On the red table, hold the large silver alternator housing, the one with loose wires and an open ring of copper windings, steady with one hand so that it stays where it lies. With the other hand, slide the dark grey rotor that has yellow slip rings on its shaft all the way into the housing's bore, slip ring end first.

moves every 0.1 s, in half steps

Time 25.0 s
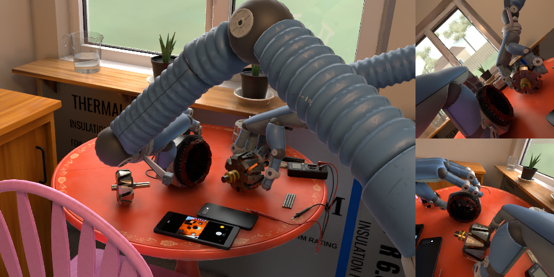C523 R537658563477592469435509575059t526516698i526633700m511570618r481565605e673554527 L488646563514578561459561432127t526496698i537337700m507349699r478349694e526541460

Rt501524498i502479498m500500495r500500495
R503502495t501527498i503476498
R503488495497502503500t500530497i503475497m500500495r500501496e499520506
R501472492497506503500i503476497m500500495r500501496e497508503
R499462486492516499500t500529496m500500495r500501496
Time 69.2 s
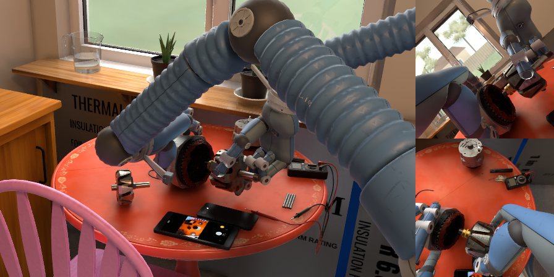C523 R522648538434567467546572552051t528526698i525635699m511572601r482570590e647536503 L488646563514578561459561432125t527495698i537339700m507350699r478349693e526540460

R469492519
R466490528
R467490529
R471492528
R479490522
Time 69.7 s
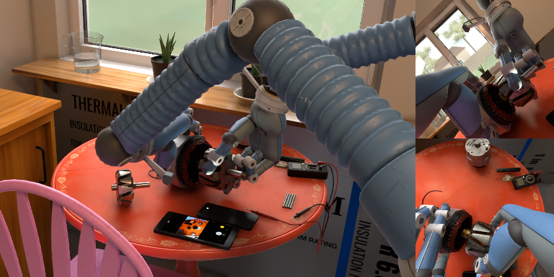C523 R515649542433567466546572552051t528526698i525636699m511572601r482570590e641545503 L488646563514578561459561432125t527495699i537338700m507350699r478349693e526540460

R486488514
R495486509
hold
R504484502505502503500
hold
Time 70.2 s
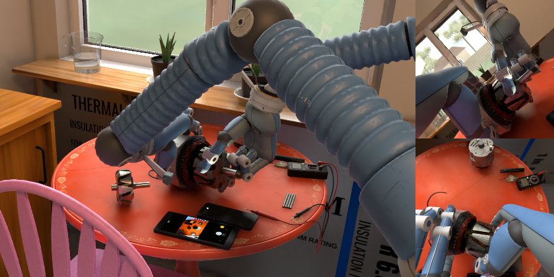C523 R512650545433566466546572552051t528527698i525636699m511572601r482570590e639548503 L488646563515578561459561432125t527495699i537338700m507350699r478349693e526540460

hold
hold
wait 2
R506484501
R506482501
hold
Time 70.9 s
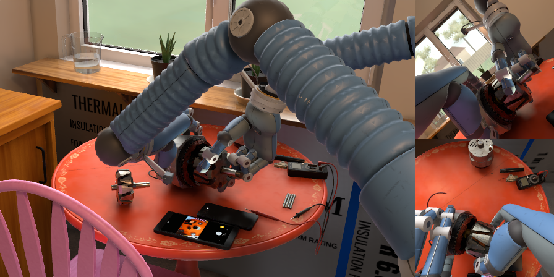C523 R512649545432566467545573551051t528527698i525636699m511572601r482570590e640548503 L488646563515578561459561432125t527495699i537338700m507350699r478349693e526540460

hold
hold
Lt499497499
hold
hold
R504486505506498501500
